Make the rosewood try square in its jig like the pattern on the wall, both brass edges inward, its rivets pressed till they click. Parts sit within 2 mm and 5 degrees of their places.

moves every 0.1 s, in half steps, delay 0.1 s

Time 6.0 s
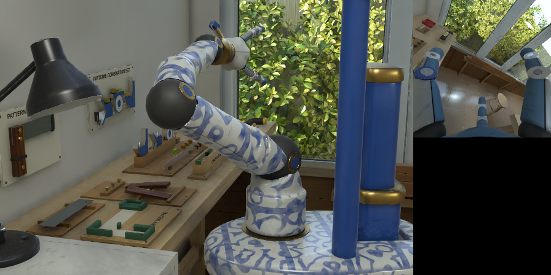C513 R529536650546515587588488455142t500418647i571541647m429541647e482546519

hold
R500502503497498497500t500506500i495497500m505497500
R495504507491494492500t500512500i490494500m510494500
R489508512482490486500i490494500m510494500
R483512517474484477500t500509499i491495499m509495499
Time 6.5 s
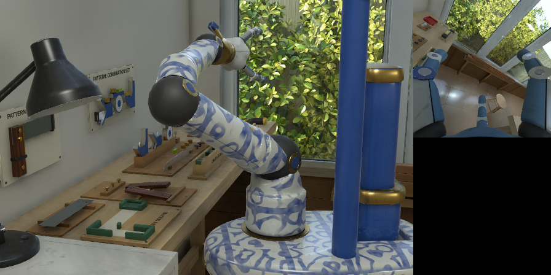C513 R529537651545517588589482458131t500427647i564537647m436537647e483545519

R477518523467476468500t500506500i491495500m509495500
R473524527460468461500t500506500i490495500m510495500
R470528529459462456500t500506500i490494500m510494500
R464530529460460455500t500507500i490494500m510494500
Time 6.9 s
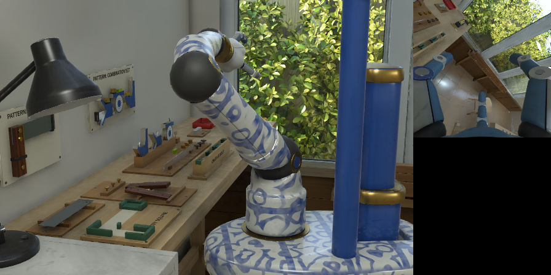C513 R523541656534529589587453483109t500435647i553531647m447531647e494533519

R463532527463458455500t500507500i490494500m510494500
R460532524466456455500t500508500i490494500m510494500
R460534524467454457500t500508500i490494500m510494500
R459536523469452456500t500509500i490494500m510494500
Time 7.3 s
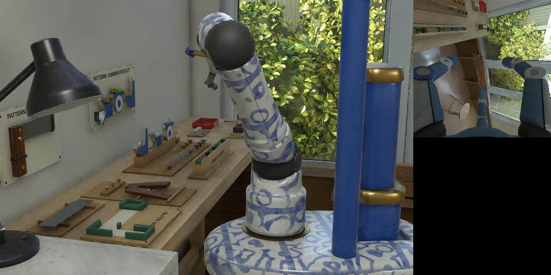C513 R515548661519544588565428522085t500444647i541524647m459524647e510519525

R458538521472450456500t500509500i495497500m505497500
R455538518474448459500t500509500i495497500m505497500
R454540517477446459500t500512500i496498500m504498500
R452542515478446460500t500501500i497499500m503499500
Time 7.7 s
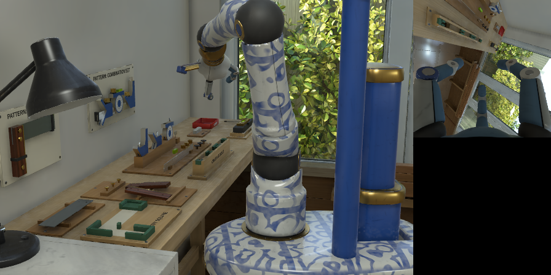C513 R505556665504558582526421555066t500455647i534519647m466519647e525509536

R451542511481444461500t500507499i489494497m511494497
R450544510483442462500t500503500i499499500m501499500
R450544507485442462500t500505500
R449546505487440464500t500503500i499499500m501499500
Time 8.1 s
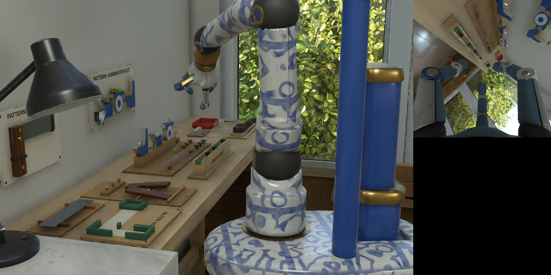C513 R495566667490569572479428566052t500462646i528516646m472516646e535504550

R449548503488438465500i502501500m498501500
R448550501489438467500
R446552497491438468500
R447552494493436471500
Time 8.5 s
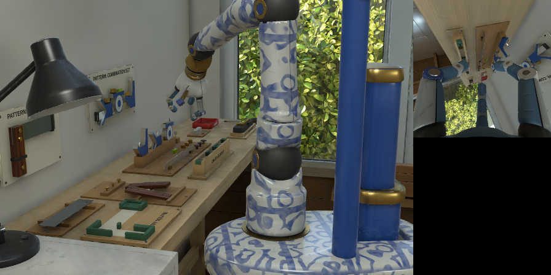C513 R483576667480578559436444552054t500464646i530517646m470517646e537502563

R448552490495434473500
R447552488494434476500
R446556484494434476500
R447558483496434477500
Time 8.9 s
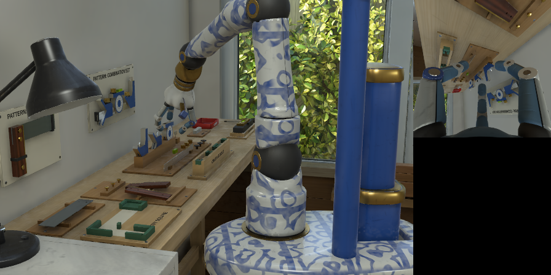C513 R472588664472585544410461517055t500464646i531517646m470517646e534502574

R447558480498432480500
R448558477500432482500
R449558473500432484500e486516560
R451558469499434487500e488520562
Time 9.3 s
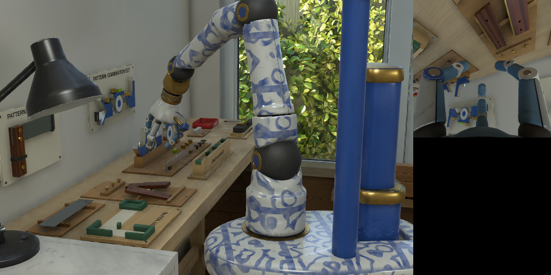C513 R461600659468590528407475472055t500464646i531517646m470517646e529505586

R458552470499442490500e488520556
R465546472501450492500
R474532480500462494500
R482522486500476497500
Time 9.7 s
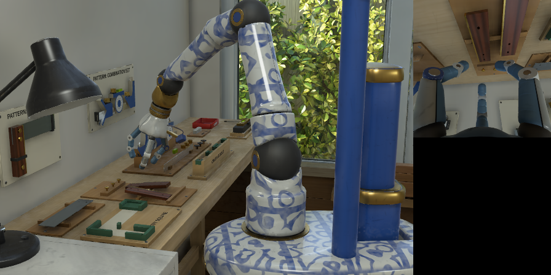C513 R453611653466593514424482438055t500464646i531517646m470517646e526509597

R492512491499486499500
R496506496
R499502499500498500500
hold
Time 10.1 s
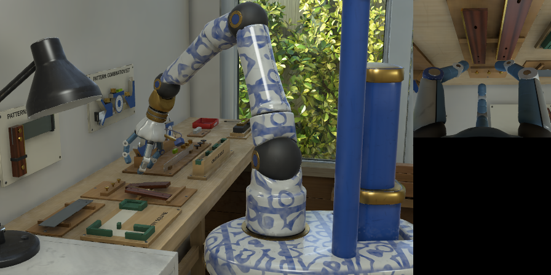C513 R451613651466593511429482432055t500464646i531517646m470517646e525510601

hold
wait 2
R501506504499500496500
R502514509496498490500
R501526510495498488500
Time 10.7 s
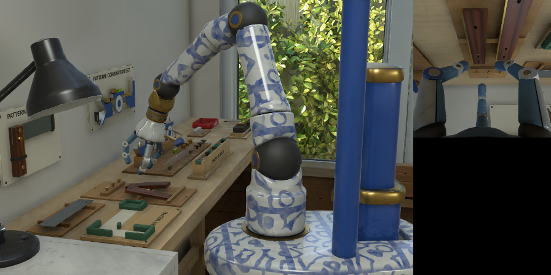C513 R451613651467594511429483431055t500464646i531517646m470517646e524511601

R501536510495498488500
R501538507498500491500
R501538504498500494500
R501532501
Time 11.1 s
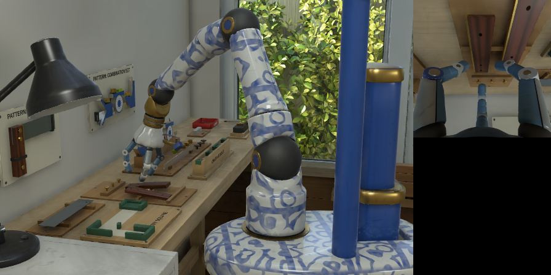C513 R451620653474596507429486431055t500464646i531517646m470517646e520514607

R501526501
R501516499
R500510497
R500504500
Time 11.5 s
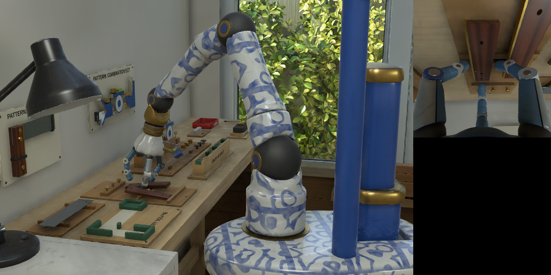C513 R452626653475597506429486431055t500464646i531517646m470517646e518516609

hold
hold
hold
Rt500505500i496498500m504498500
Rt500511500i491495500m509495500
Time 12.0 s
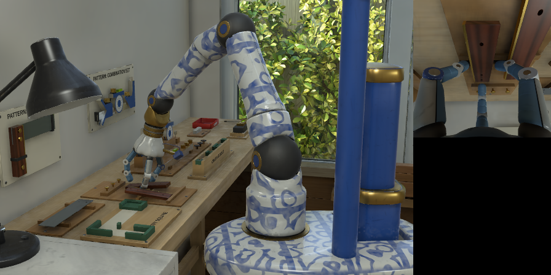C513 R452626653475597507429486431055t500464646i531517646m470517646e518517610

Rt500511500i490495500m510494500
Rt500502499i497498499m503498499
Rt500503498i494496497m504498498
Rt500504497i494494496m504498497
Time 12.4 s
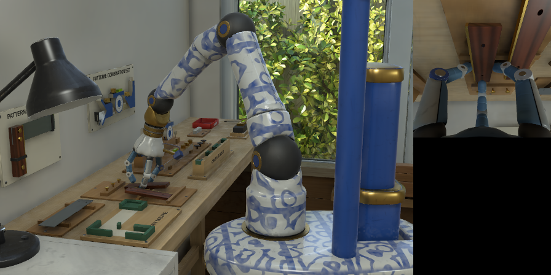C513 R452626653475597507429486431040t500471647i525516647m478513646e518517610

Rt500507498i493494497m506497498
Ri495494498
hold
Ri495493498
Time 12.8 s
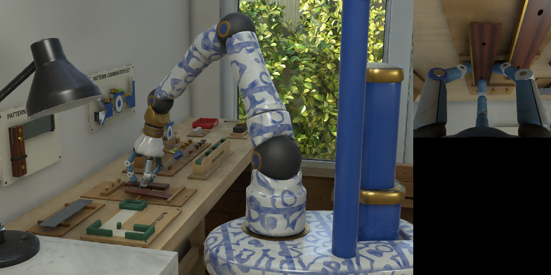C513 R452626653475597507429486431035t500472646i523516646m483510644e518517610

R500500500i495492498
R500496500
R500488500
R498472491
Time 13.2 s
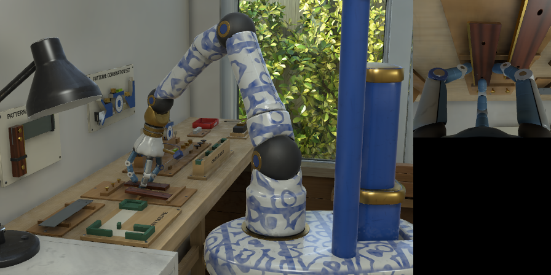C513 R452626653475597507429486431034t500472646i523515646m483510643e518516609

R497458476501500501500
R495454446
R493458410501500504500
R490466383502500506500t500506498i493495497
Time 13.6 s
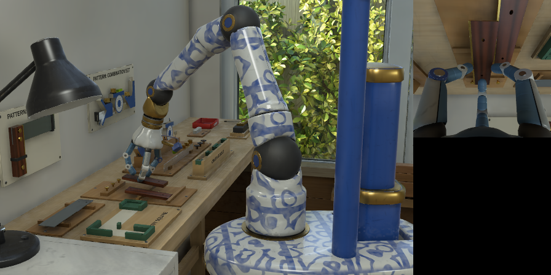C513 R451618646474596508429486431030t500475645i521511645m483510643e520512603

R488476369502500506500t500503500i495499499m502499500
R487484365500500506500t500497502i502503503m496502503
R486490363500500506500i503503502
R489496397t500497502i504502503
